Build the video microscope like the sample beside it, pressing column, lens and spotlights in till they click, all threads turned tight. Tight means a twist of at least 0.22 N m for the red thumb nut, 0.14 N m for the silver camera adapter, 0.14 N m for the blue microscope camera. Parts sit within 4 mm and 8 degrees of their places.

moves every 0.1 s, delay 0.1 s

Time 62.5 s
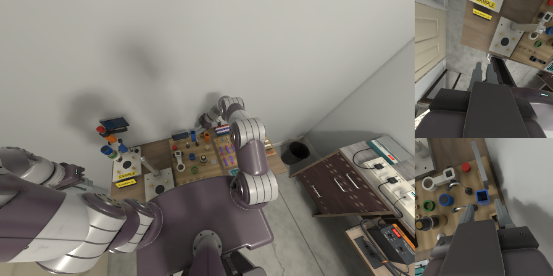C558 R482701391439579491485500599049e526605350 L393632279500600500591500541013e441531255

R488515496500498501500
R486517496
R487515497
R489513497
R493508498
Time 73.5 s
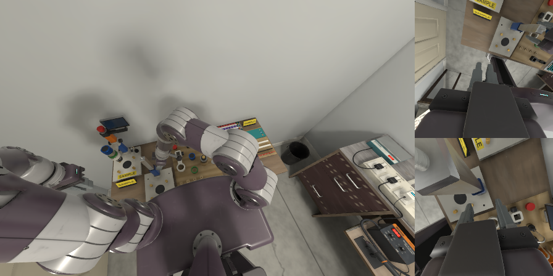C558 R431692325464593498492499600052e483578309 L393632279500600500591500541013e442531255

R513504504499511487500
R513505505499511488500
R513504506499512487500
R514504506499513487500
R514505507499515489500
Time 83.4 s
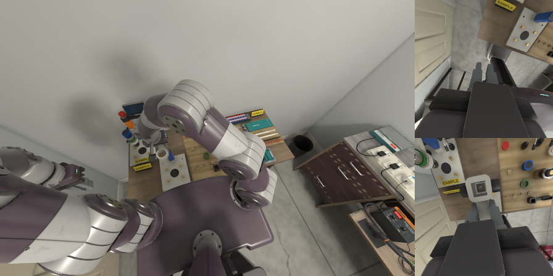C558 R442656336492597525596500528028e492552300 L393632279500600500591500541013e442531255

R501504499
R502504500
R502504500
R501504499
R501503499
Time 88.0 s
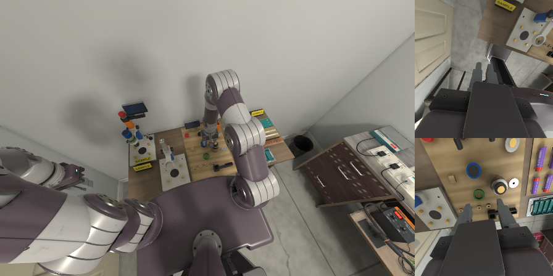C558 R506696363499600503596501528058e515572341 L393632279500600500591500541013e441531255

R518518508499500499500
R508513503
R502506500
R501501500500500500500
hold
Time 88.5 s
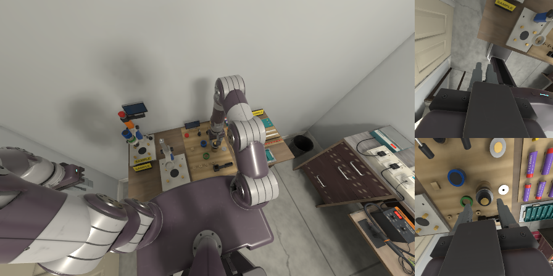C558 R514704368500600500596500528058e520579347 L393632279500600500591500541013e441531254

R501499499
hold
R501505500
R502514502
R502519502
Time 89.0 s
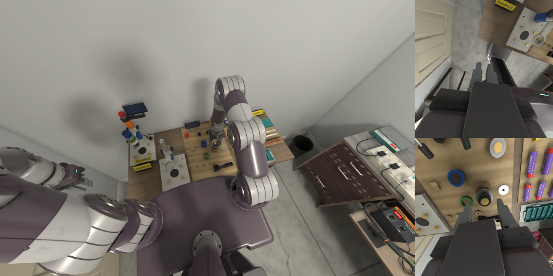C558 R514704368500600500596500528058e520580348 L393632279500600500591500541013e441531255

R501519502
R501514500
hold
hold
R500499499
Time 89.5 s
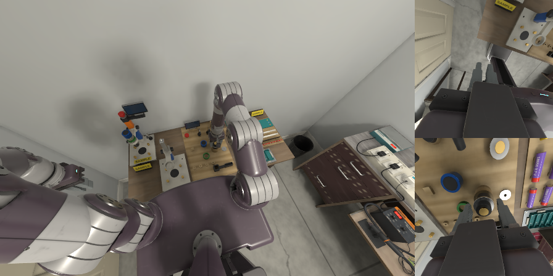C558 R515713369500600500596500528058e520588350 L393632279500600500591500541013e441531254

R500500499500500500460
R500500499500500500460
R501499499500500500460
R501499499500500500490
R501499499500500500490
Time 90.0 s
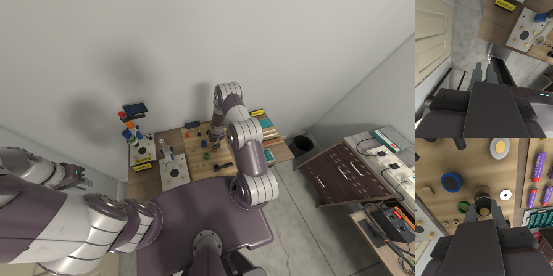C558 R515713369500600500596500528033e520588350 L393632279500600500591500541013e441531255

R501499499500500500490
hold
hold
hold
hold
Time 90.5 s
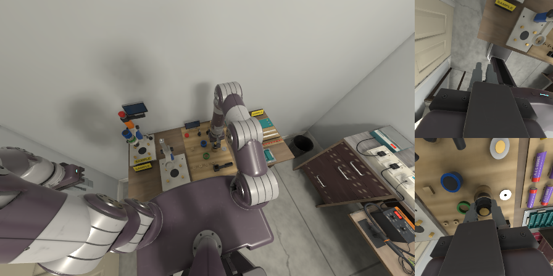C558 R515713369500600500596500528033e520588350 L393632279500600500591500541013e441531254

hold
hold
R500499499
hold
hold
R500485499
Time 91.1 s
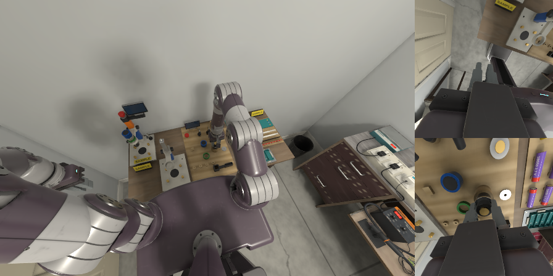C558 R515713369500600500596500528033e520588350 L393632279500600500591500541013e441531254

R500470499
R499461499
R497460496
R488462490
R477464484
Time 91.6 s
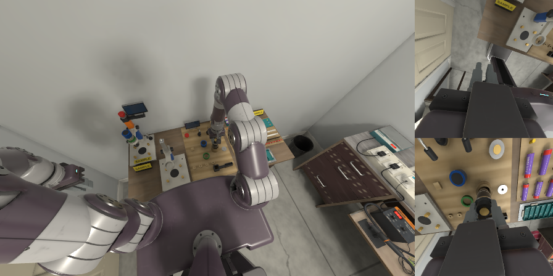C558 R514699368500600500596500528033e521575345 L393632279500600500591500541013e441531254

R467466478
R461468473501499500500
R458470470
R458472470
R457474470
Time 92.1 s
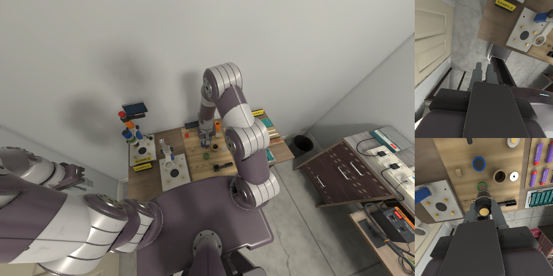C558 R497682357500600501596499528033e511560331 L393632279500600500591500541013e441531254

R457475470
R456476469
R455478469
R455479469500500501500
R455481468
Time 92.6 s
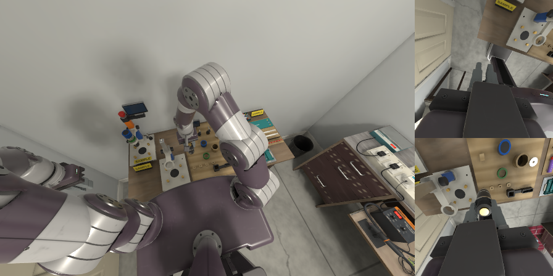C558 R474669341500600501596499528033e500552315 L393632279500600500591500541013e441531255

R454483468
R454487469500500501500
R460494473
R468501478
R481510487
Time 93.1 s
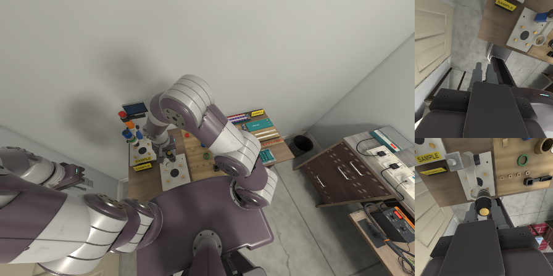C558 R451662325500600501596499528033e491552303 L393632279500600500591500541013e442531255

R493515494
R500512498
hold
R501499500501500500500
hold
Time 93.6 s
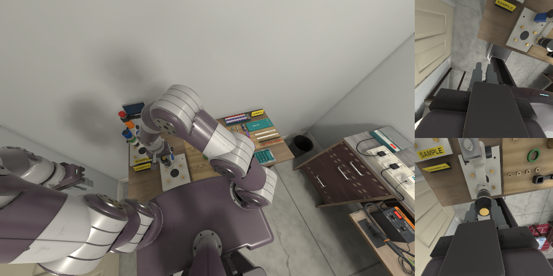C558 R446668321499600501596500528033e487556302 L393632279500600500591500541013e442531255

hold
R501505500
R502511500499500501500
R502516500
R501517500
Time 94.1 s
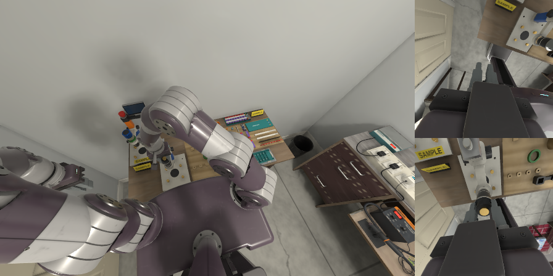C558 R446670322499600501596500528033e486557303 L393632279500600500591500541013e442531255

R501517500
R501515500
R501509499
hold
hold
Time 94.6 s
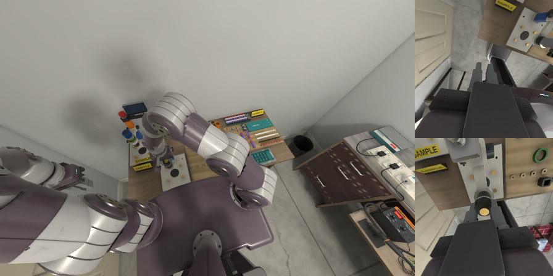C558 R446678322499600501596501528033e482563305 L393632279500600500591500541013e442531255

hold
R501500500
R501502500
R502504499
R502505499
R501505499
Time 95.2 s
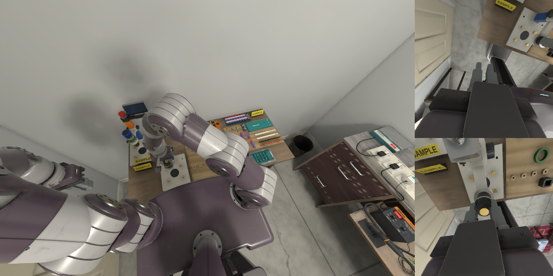C558 R446680322499600501596501528033e481564305 L393632279500600500591500541013e442531255

R501504500
R501504500
R502504499
R502504499
R501504499
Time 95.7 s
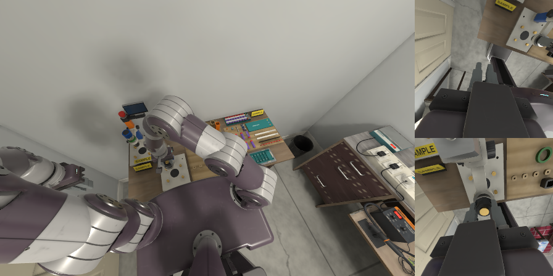C558 R446683322499600501596501528033e480566306 L393632279500600500591500541013e442531255

R501505500
R501504500
R501504500
R501504499
R502505499
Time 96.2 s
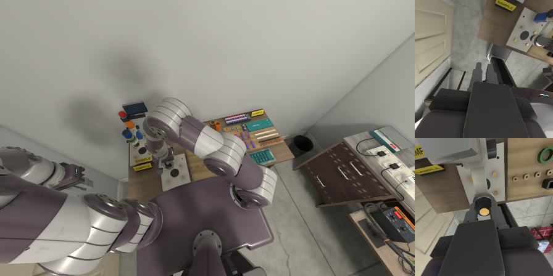C558 R446686322499600501596501528033e479568306 L393632279500600500591500541013e442531255

R502504499
R501502500
hold
hold
hold
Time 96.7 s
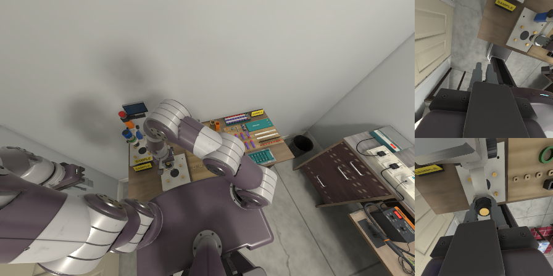C558 R446688322499600501596501528033e478570307 L393632279500600500591500541013e441531255

R501503499
R501506499
R501508499
R501510499
R501512500
R501512499
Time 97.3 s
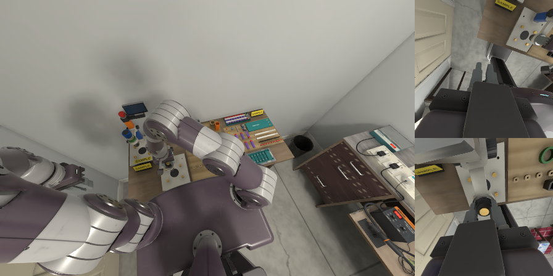C558 R445688323499600502596501528033e477570307 L393632279500600500591500541013e441531255

R501513499
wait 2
R501509499
R501505499
R501502499
R501500499
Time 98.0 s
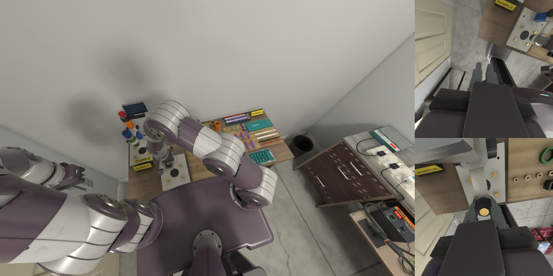C558 R446688322499600502596501528033e477570307 L393632279500600500591500541013e441531255

hold
R501500499
hold
hold
R501499500500500500500
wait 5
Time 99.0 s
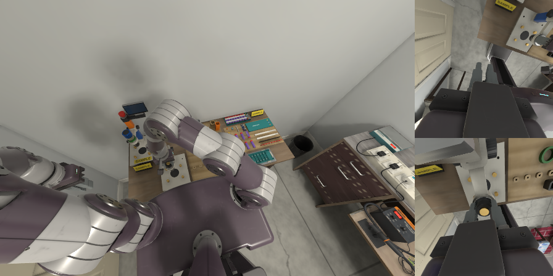C558 R446688322499600501596501528033e478570307 L393632279500600500591500541013e442531255

hold
hold
R501499500500500500517
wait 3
R502497499
R502488498
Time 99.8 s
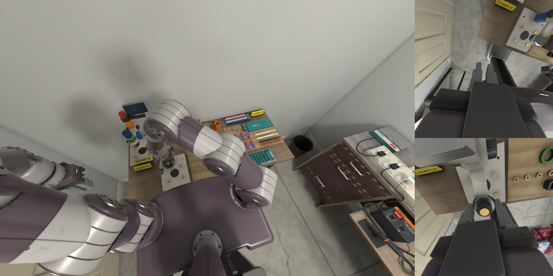C558 R446688322499600501596501528050e478570307 L393632279500600500591500541013e442531255

R502480500
R506479506501500500500
R512483515503500501500
R520489529504500501500
R526495540505500501500
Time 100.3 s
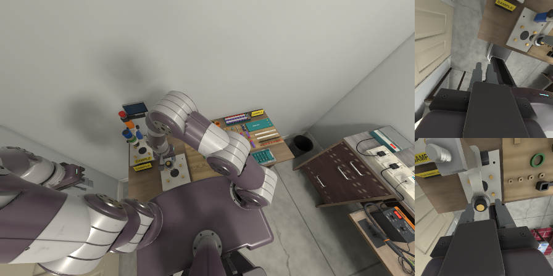C558 R449679327498600504596501528050e483563307 L393632279500600500591500541013e442531255

R529500545506500501500
R529503546507500502485
R529506546507500502500
R530508546507500501500
R530510546507500501500
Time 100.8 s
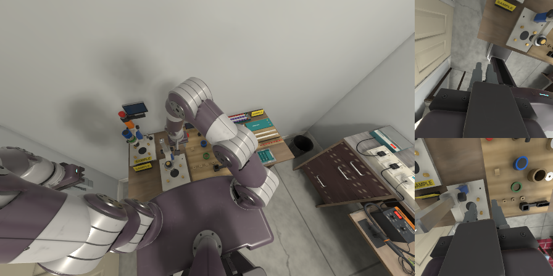C558 R463681350495599514596501529035e491563318 L393632279500600500591500541013e441531255

R529511547508500502500
R528512547508501502500
R527513547507501502500
R527515547507500502500
R526517546507500501500
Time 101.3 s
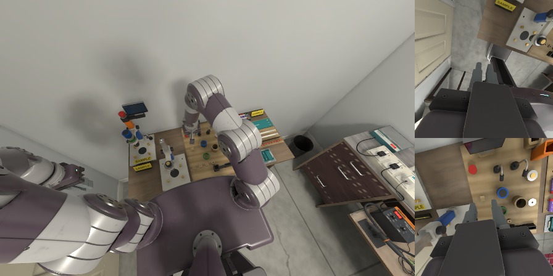C558 R478688375492596526596501528035e500570331 L393632279500600500591500541013e441531255

R523520544507500501500
R519522539507501501500
R511521529505500501500
R505518518503500501500
R501510509
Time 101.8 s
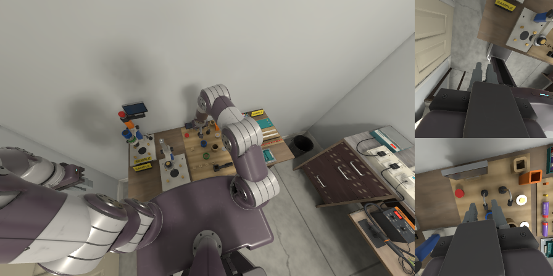C558 R486699393490593534596500528035e508584341 L393632279500600500591500541013e441531254

hold
R500499500
R500499499501500500500
hold
hold
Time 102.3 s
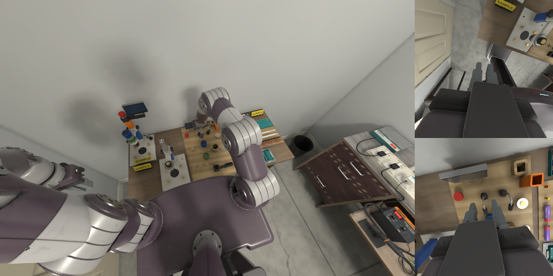C558 R486700395490593536596500528035e509587342 L393632279500600500591500541013e441531255

R499509503
R497518506
R497521507
R498517506
R500510504
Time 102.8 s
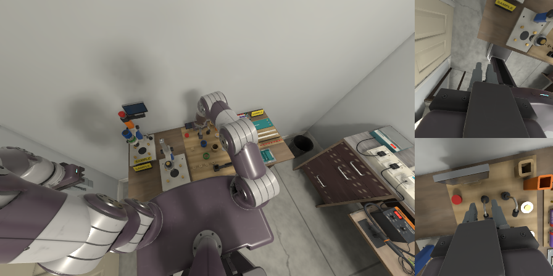C558 R485708397490593536596500528035e507594343 L393632279500600500591500541013e441531254

hold
hold
R501499499500500500465
R501499499
hold
